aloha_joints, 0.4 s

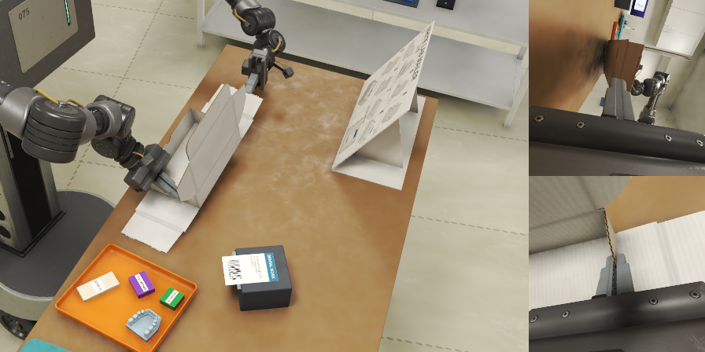R joints 96 17 -124 121 -51 -54 12, 540 -99 877, 67 20 -71, -1 -96 -27, 3. L joints 51 61 -73 81 -18 58 -42, 538 293 918, 16 -98 -10, 0 -10 99, 0. Torso joints 715. Base. Camera 1129 -1028 2067, -25 65 -71, 90 43 7
[0.891, 1.060, -1.282, 1.422, -0.319, 1.016, -0.735, 0.00, 1.684, 0.293, -2.162, 2.114, -0.890, -0.949, 0.201, 0.02, 0.715, 0.000, 0.000, 0.000]

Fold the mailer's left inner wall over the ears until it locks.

[0.862, 1.009, -1.257, 1.516, -0.297, 0.875, -0.709, 0.00, 1.683, 0.299, -2.160, 2.116, -0.880, -0.953, 0.192, 0.00, 0.715, 0.000, 0.000, 0.000]
